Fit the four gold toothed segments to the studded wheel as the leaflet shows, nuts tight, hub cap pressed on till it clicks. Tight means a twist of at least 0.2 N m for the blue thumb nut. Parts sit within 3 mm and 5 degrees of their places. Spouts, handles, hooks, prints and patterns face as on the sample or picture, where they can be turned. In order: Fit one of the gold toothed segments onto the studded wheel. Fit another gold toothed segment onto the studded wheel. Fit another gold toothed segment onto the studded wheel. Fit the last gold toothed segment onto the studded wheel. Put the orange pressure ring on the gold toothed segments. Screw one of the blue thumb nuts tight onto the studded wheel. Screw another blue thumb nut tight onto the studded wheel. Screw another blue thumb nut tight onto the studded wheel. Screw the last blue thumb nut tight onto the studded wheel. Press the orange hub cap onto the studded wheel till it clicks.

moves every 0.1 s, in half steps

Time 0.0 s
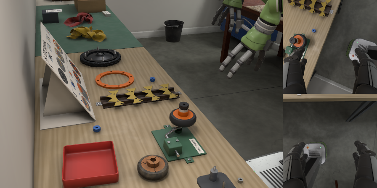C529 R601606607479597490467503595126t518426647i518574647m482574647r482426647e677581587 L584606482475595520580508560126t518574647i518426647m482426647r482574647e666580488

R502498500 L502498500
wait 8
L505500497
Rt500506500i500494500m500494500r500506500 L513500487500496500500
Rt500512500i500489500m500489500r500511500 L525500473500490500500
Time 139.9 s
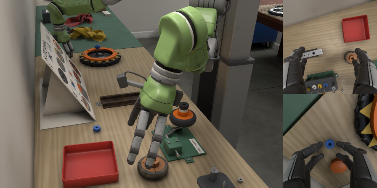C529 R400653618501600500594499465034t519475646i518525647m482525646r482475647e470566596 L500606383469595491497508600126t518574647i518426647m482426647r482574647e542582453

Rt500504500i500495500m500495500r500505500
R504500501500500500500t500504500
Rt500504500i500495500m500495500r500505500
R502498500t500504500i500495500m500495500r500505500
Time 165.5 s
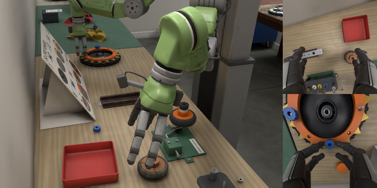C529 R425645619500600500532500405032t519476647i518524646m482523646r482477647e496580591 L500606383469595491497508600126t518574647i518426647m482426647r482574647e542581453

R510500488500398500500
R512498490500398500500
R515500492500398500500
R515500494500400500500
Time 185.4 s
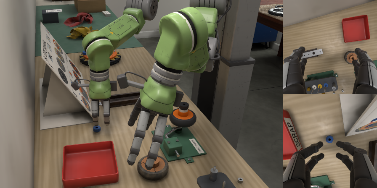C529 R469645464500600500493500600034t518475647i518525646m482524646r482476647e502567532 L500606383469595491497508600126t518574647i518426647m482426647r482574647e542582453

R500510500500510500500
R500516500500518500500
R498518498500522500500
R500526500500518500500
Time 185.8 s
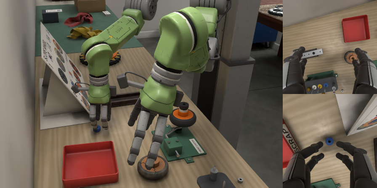C529 R468649463500600501506499600034t518475647i518525646m482524646r482476647e501566531 L500606383469595491497508600126t518574647i518426647m482426647r482574647e542582453

R500530500498512502500
R500526502
R502516502t500503500i500498500m500498500r500503500
R502506502500500500500t500505500i500496500m500495500r500505500
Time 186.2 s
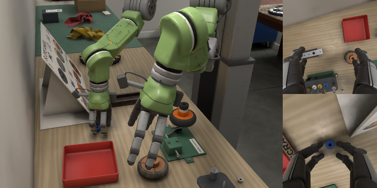C529 R468654463500600500510500599031t518477647i518524646m482524646r482477647e500566529 L500606383469595491497508600126t518574647i518426647m482426647r482574647e542582453

Rt500505500r500505500
Rt500505500i500496500m500495500r500505500
Rt500505500i500496500m500495500r500505500
Ri500496500
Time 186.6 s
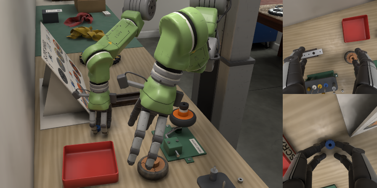C529 R468654463500600500510500599023t518482647i518521647m482518646r482482647e500566529 L500606383469595491497508600126t518574647i518426647m482426647r482574647e542582453

Rt500505498i500494498m500494498r500506498
Rt500513494i500480492m500483492r500518492
Rt500521490i500470486m500474486r500527486
R501492504t500518492i500473488m500480490r500520490
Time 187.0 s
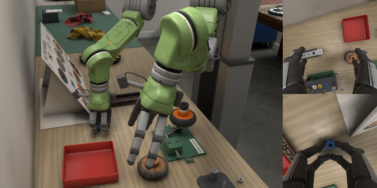C529 R468654463500600500510500599019t518484646i518519646m482506641r482495642e500566529 L500606383469595491497508600126t518574647i518426647m482426647r482574647e542582453

R502482502t500518492m500486494
R502474502t500517493i500475490m500488496r500512495
R500468502i500477491m500490496r500511496
R501468504t500515494i500478491m500491496r500510496
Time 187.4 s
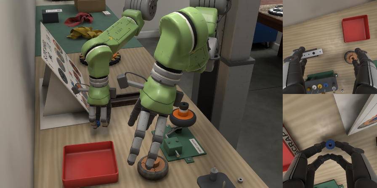C529 R468649463500600500510500599019t518484646i518519646m482506642r482495643e501566530 L500606383469595491497508600126t518574647i518426647m482426647r482574647e542582453

R502470502t500513495i500480493m500493497r500508497
R502482502t500511496i500483494m500496498r500505497
Rt500510496i500485495m500498499r500503498
Rt500509497i500487496m500499500r500501499
Rt500508497i500489496m500501500r500499500
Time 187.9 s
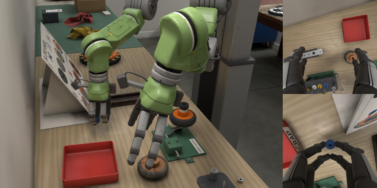C529 R468646463500600500510500599020t518483646i518519646m482507643r482494643e501566531 L500606383469595491497508600126t518574647i518426647m482426647r482574647e542582453

R501496504
R502488512500494500500
R504478523500488500500i500488496m500499500r500501500
R504466535500482500500t500510497i500485495m500497499r500504499
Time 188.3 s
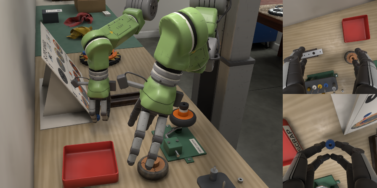C529 R468644465500600500507500600020t518483646i518520646m482508643r482493643e502567534 L500606383469595491497508600126t518574647i518426647m482426647r482574647e542582453

R505458543500478500500t500510496m500496498r500505498
R506464537500480500500m500496499
R504476527500486500500t500509497i500487496m500498499r500501499
R502488514t500508497i500488496m500500501
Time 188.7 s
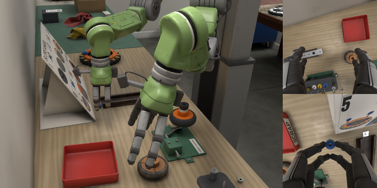C529 R469636473500600500492500600020t518483647i518520646m482507643r482494643e505569541 L500606383469595491497508600126t518574647i518426647m482426647r482574647e542582453

Rt500507497i500489496r500499500
R500498500t500507498i500490497m500501501
Rt500506498m500501500r500499501
Rt500507498
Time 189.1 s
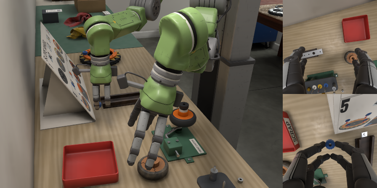C529 R469636473500600500491500600021t518483647i518520646m482508644r482493643e505569541 L500606382469595492497508600126t518574647i518426647m482426647r482574647e542582453

B495495500
Rt500507498i500491497r500499500 B486486500
Rt500506498m500501500 B476475500
Ri500492498m500502501r500498501 B468467500
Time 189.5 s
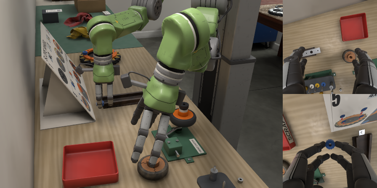C529 R472637478500600501492499600021t518483647i518520646m482509644r482492644e509569549 L503607388469595492497507600126t518574647i518426647m482426647r482574647e546582461

Rt500505498i500493498 B462461500
Rt500506498i500492498 B458457500
Ri500492498 B457457500
Rt500505498 B459459500
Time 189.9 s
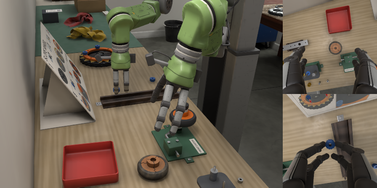C529 R485636503500600500491500600021t518483647i518520647m482510645r482490645e520569571 L516605413469595491497508600126t518574647i518426647m482426647r482574647e558582483

B464463500
Ri500493498m500502500r500499500 B470470500
Rm500501500 B478478500
Rt500506498i500491497m500500499r500501499 B488488500
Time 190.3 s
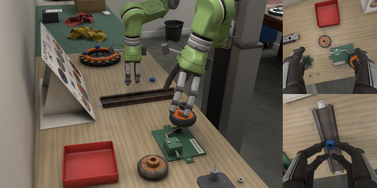C529 R494636520500600500491500600021t518483647i518520647m482511645r482490645e529569587 L525605430469595491497508600126t518574647i518426647m482426647r482574647e567581499

Rt500508497i500488496m500496498r500504498
Rt500509496i500486495m500494497r500506497
Rt500510497i500485495m500493498r500506498
Rt500511496i500484494r500505498
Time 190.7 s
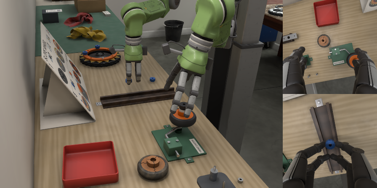C529 R493636520500600500491500600020t518483646i518520646m482507643r482494643e530569588 L525607429469595492497508600126t518574647i518426647m482426647r482574647e567581500

Ri500483494m500495498r500505498
Rt500510496i500486495m500497499r500503499
Rt500508497i500488496m500500499r500501500
Rt500507498i500490497m500502501r500499501
